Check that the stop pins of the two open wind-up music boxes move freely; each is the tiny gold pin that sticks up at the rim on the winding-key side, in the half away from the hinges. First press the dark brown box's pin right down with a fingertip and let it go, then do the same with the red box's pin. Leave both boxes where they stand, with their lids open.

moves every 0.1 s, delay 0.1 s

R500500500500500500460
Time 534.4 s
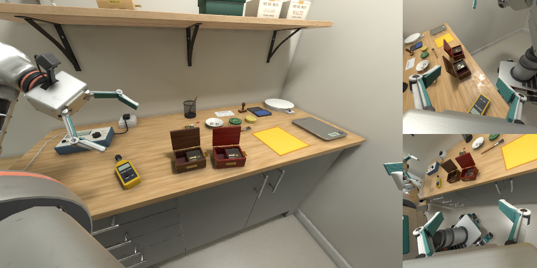C534 R588551290439566544578540548144e648575213 L446549331581558499473536411144e357578295

R493501503500500499460
R483502509501500498460
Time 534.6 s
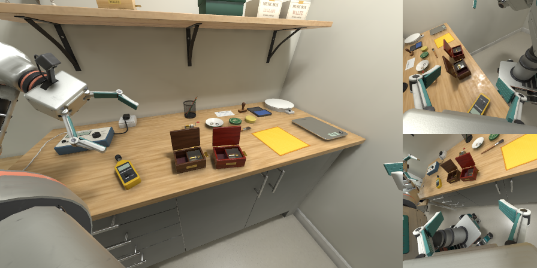C534 R588551290439566544578540548142e648575213 L446549331581558499473536411144e357578295

R468505517501500496460
R454507524502500494460
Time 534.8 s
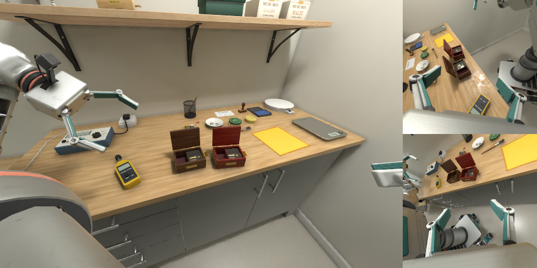C534 R585552291440566544578539548104e648574215 L446549331581558499473536411144e357578295

R445509528502500492460e482493551
R441509530502500491460e478491555
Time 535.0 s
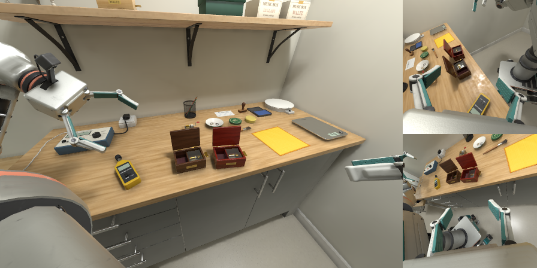C534 R577553296442568545580536549091e646574221 L446549331581558499473536411144e357578295

R440509531502500492460e474489556
R440510532503501492460e472487554
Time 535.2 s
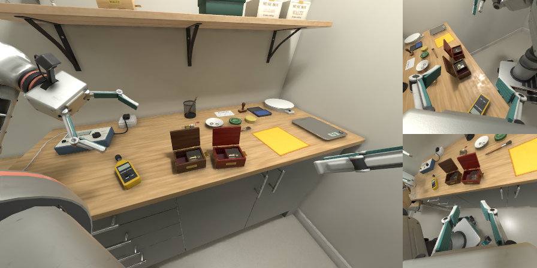C534 R568555301446571545581531549056e643573230 L446549331581558499473536411144e357578295

R439511532503501492460e469486553
R439512532503501492477e466485552
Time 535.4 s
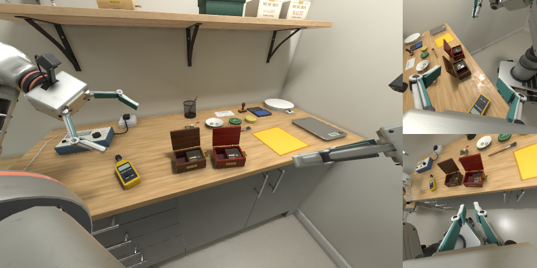C534 R556557307450573546583526549005e636569243 L446549331581558499473536411144e357578295

R440512533503500492500e463484550
R441513533503500492500e460484547
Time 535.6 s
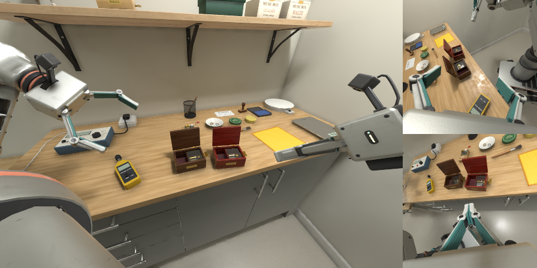C534 R548558311453575547584522549000e634568247 L446549331581558499473536411144e357578295

R442515533503500492500e457484544
R442517533503501492500e455485541
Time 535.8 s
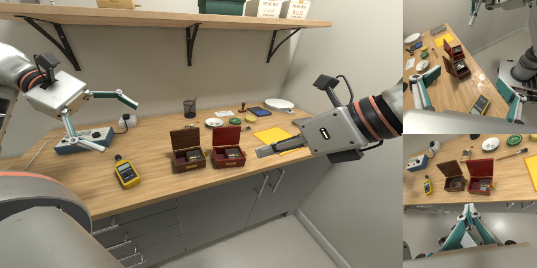C534 R539560316456576548585517550000e627565255 L446549331581558499473536411144e357578295

R443520534503501492500e454485537
R444522535503501492500e457480533
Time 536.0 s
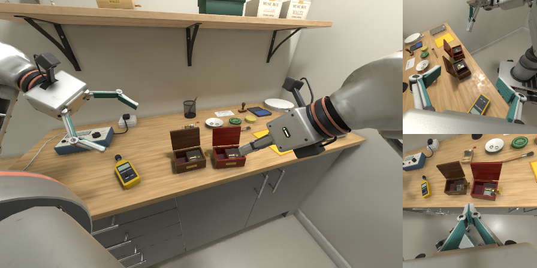C534 R527564323461578549586512549000e617561265 L446549331581558499473536411144e357578295

R450525533502500492500e462477527
R457526530502500493500e468478521
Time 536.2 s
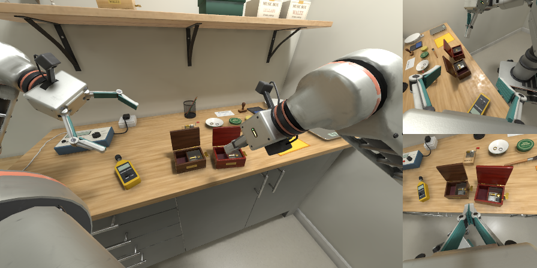C534 R520567328464579550587508549000e613559268 L446549331581558499473536411144e357578295

R468524525502500495500
R478521520502500496500
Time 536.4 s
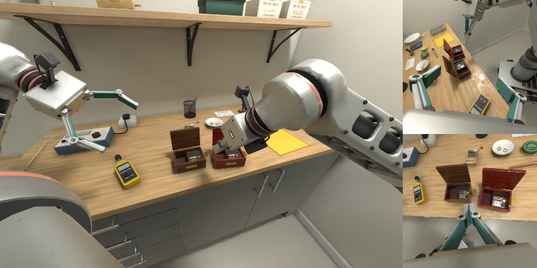C534 R512572333468580551587503549000e605554273 L446549331581558499473536411144e357578295

R487517514
R493513510501500498500e493498503
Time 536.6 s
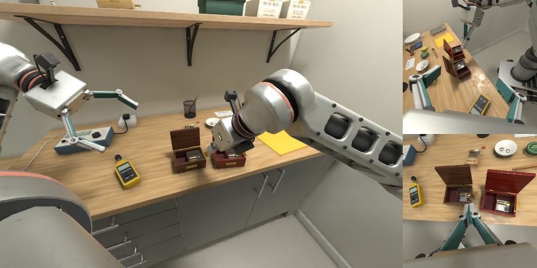C534 R510574336469580551587501549000e603554274 L446549331581558499473536411144e357578295

R496508505e498497501
hold
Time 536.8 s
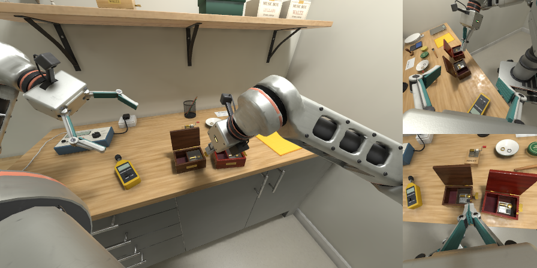C534 R509576337470580552587500549000e602554275 L446549331581558499473536411144e357578295

hold
hold
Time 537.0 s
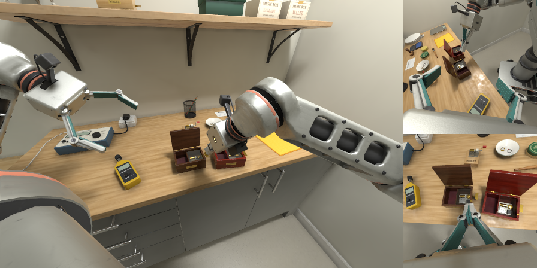C534 R508577337471580552587500549000e602553275 L446549331581558499473536411144e357578295

hold
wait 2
R498506505
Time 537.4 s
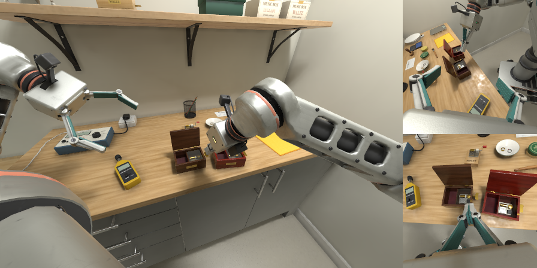C534 R508577337470580552587500549000e602553275 L446549331581558499473536411144e357578295

R495511510
R490516516
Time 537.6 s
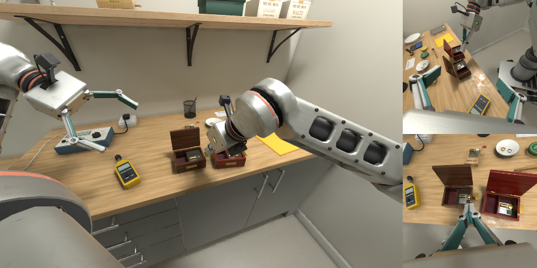C534 R508578339470580552587500549000e601554275 L446549331581558499473536411144e357578295

R488517520e486504505
R488517520e488499505
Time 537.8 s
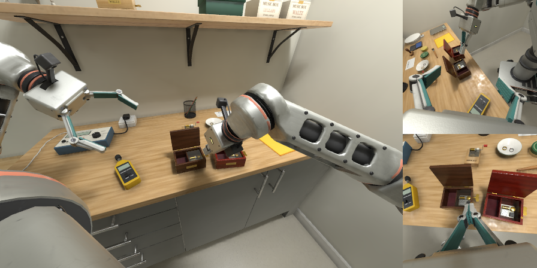C534 R506581342470580552587500550000e599555276 L446549331581558499473536411144e357578295

R490516518e490499504
R493515512
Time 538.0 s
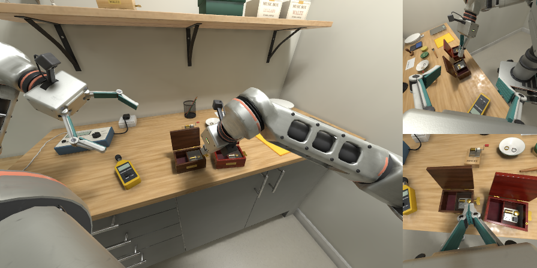C534 R504583344471580552587500550000e598555277 L446549331581558499473536411144e357578295

R496512508
R498510503
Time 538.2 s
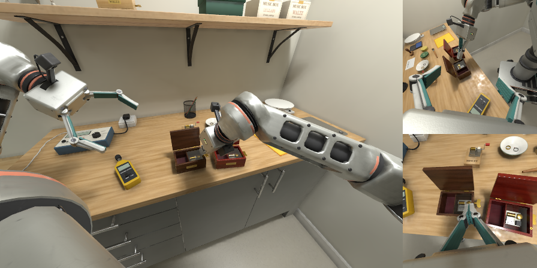C534 R503586346471581552587500549000e596555277 L446549331581558499473536411144e357578295

R500508501
R500508500
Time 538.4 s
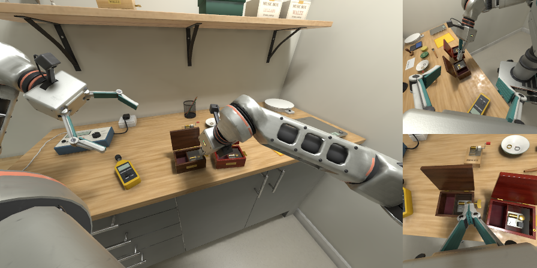C534 R503587347470580552587500550000e596556277 L446549331581558499473536411144e357578295

R500507500
hold
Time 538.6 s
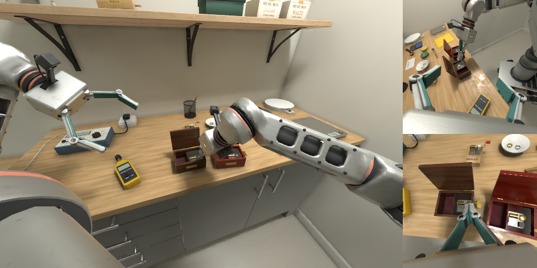C534 R503588347470580552587500549000e596557277 L446549331581558499473536411144e357578295

hold
hold
hold
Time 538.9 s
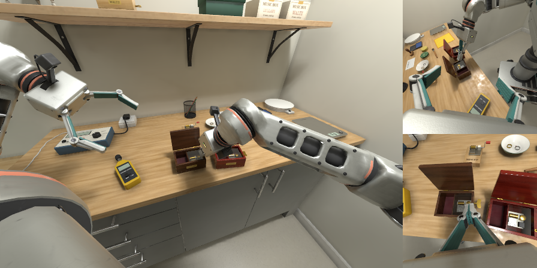C534 R503588347470580552587500549000e596557277 L446549331581558499473536411144e357578295

hold
R500498500
R501490500499501500500
R508479498499502500500
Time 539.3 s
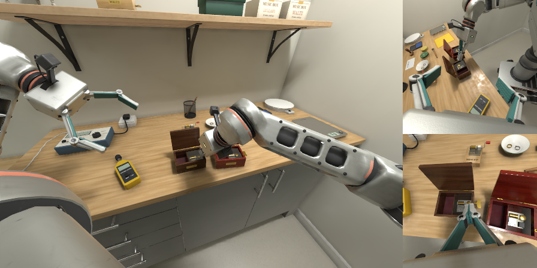C534 R503588347470580552587500549000e596557277 L446549331581558499473536411144e357578295

R517470494500504500500
R532467490500506500500
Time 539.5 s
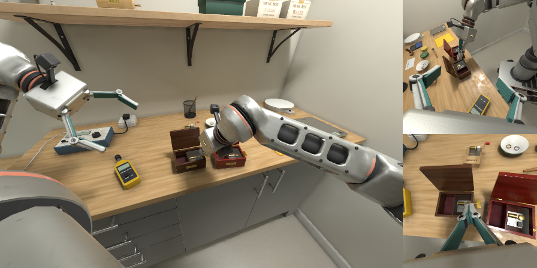C534 R503586346471580552587500549000e596555277 L446549331581558499473536410144e357578295

R543470487500507500500
R553475486499508500500
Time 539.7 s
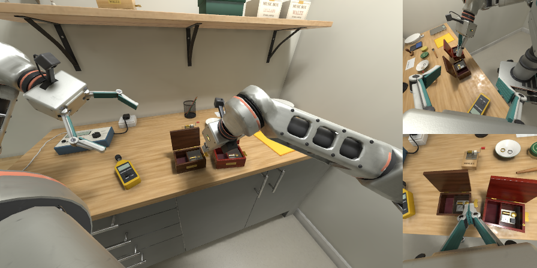C534 R507580345472580553589500546000e599551276 L446549331581558499473536411144e357578295

R558481484499508500500
R561488484499509499500
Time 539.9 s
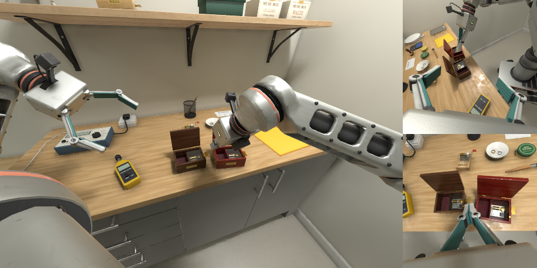C534 R516576343475580554591500542000e605549273 L446549331581558499473536411144e357578295

R561494485499509499500e541499473
R556501489499508499500
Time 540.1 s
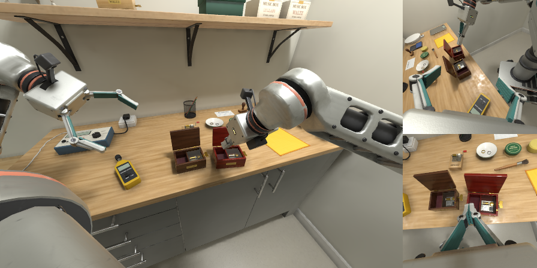C534 R528573340478580555593500537000e616547267 L446549331581558499473536411144e357578295

R549506493499507500500
R536512497499505500500
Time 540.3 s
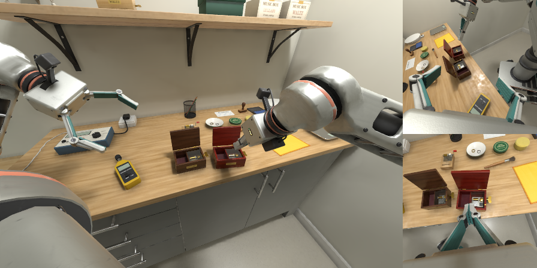C534 R535573338480580556594500533000e619547265 L446549331581558499473536411144e357578295

R525513501499504500500
R513512503
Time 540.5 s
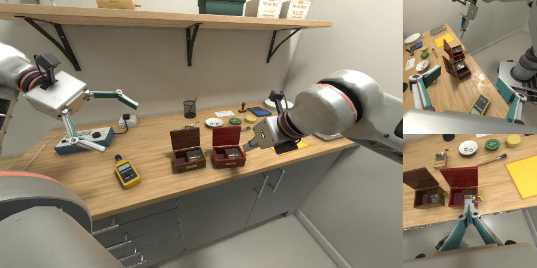C534 R542574337482581556595500530000e623549261 L446549331581558499473536411144e357578295

R506510504499502499500
hold
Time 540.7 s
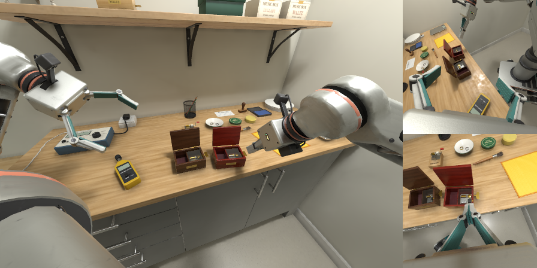C534 R545576337483581556596501529000e625550260 L446549331581558499473536411144e357578295

R500503502
hold
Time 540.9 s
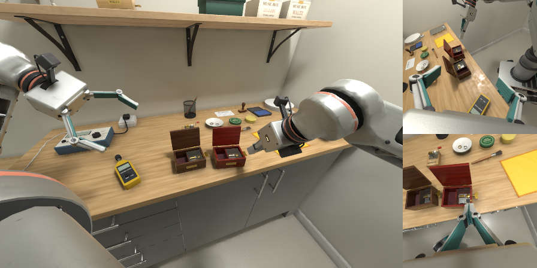C534 R545578338484581556596500528000e625551260 L446549331581558499473536411144e357578295

hold
hold
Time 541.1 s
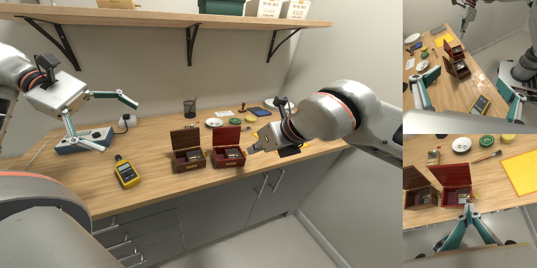C534 R545578338484581556596500528000e625551260 L446549331581558499473536411144e357578295

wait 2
R499503505
R497507510
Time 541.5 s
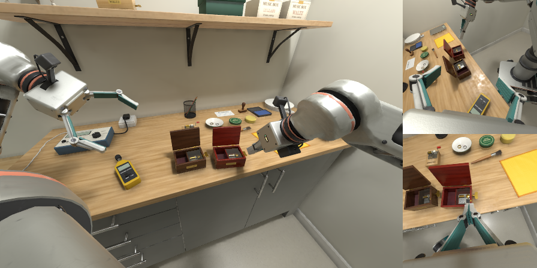C534 R545578338484581556596500528000e624551260 L446549331581558499473536411144e357578295

R495512517
R493515522
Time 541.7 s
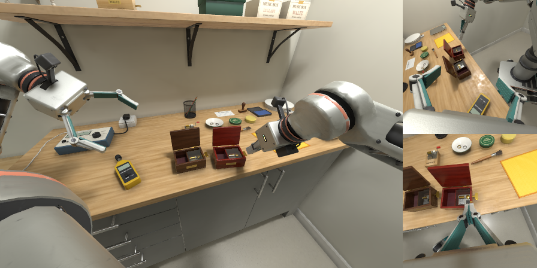C534 R545580341484581556596500528000e623552261 L446549331581558499473536411144e357578295

R493516522
R494517520
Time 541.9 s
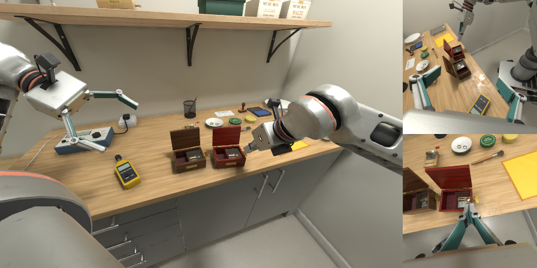C534 R544582344484581556596500528000e622552262 L446549331581558499473536411144e357578295

R496515513
R498513508
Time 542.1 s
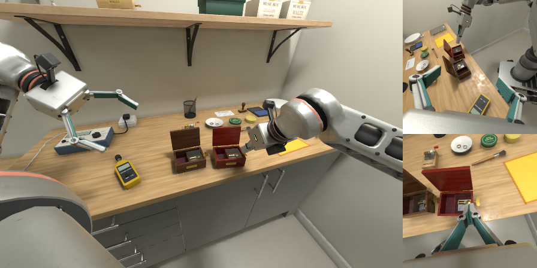C534 R543584347484582556596500528000e620554264 L446549331581558499473536411144e357578295

R499510504
R499509501
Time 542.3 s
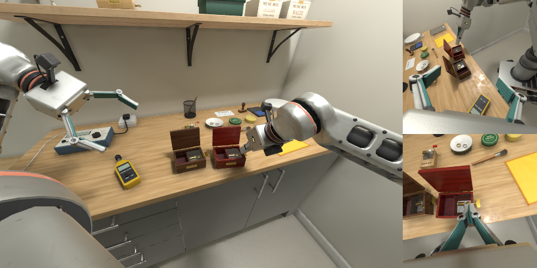C534 R543586348484581556596500528000e619555264 L446549331581558499473536411144e357578295

R500508500
R500506500
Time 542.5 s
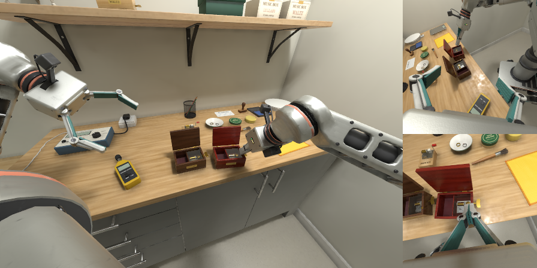C534 R542588348484581556596500528000e619557264 L446549331581558499473536411144e357578295

R500504500
R500504500500500500500
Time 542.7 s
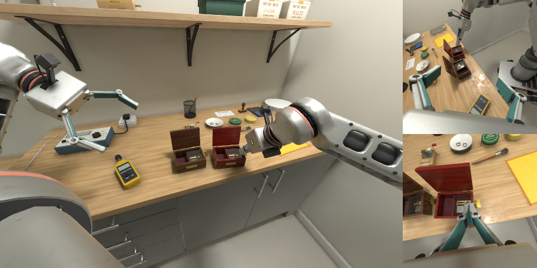C534 R542588348484581556596500528000e619557264 L446549331581558499473536411144e357578295

hold
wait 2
R500497500
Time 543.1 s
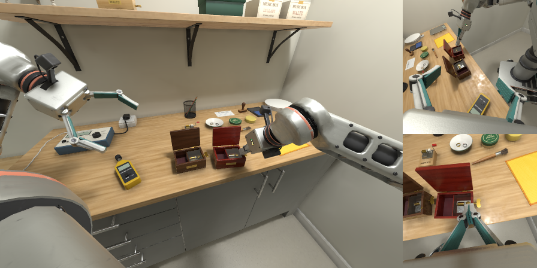C534 R542588348484581557596500528000e619557264 L446549331581558499473536411144e357578295

R500490499
R502479495
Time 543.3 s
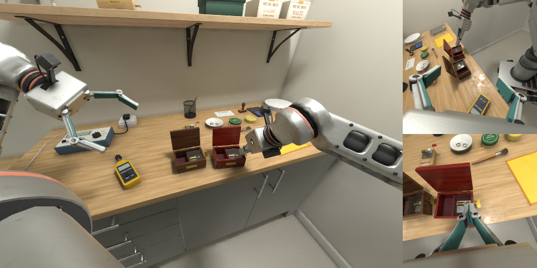C534 R542588348484581556596500528000e619556264 L446549331581558499473536410144e357578295

R503470490
R506465482
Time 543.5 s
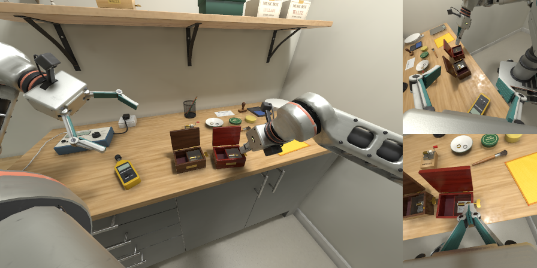C534 R543585347484581556596500528000e619555264 L446549331581558499473536411144e357578295

R507464477
R508468473
